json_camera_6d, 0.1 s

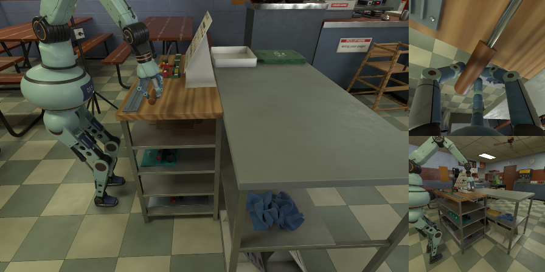R -212 -180 1009, 18 82 54, 98 -16 -9, 27, tips 0 -33 147, 12 10 144, -12 10 144. Base. Camera 1332, 0 -83 -56
{"arm": {"position": [-0.212, -0.180, 1.009], "rotation": [-0.013, -0.551, 0.834, 0.984, -0.157, -0.088], "gripper": 0.027, "thumb": [0.000, -0.033, 0.147], "index": [0.012, 0.010, 0.144], "middle": [-0.012, 0.010, 0.144]}, "base": [0.000, 0.000, 0.000]}

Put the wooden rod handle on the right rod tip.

{"arm": {"position": [-0.212, -0.185, 1.017], "rotation": [-0.013, -0.551, 0.834, 0.984, -0.156, -0.088], "gripper": 0.012, "thumb": [0.000, -0.021, 0.143], "index": [0.007, 0.004, 0.140], "middle": [-0.007, 0.004, 0.141]}, "base": [0.000, 0.000, 0.000]}
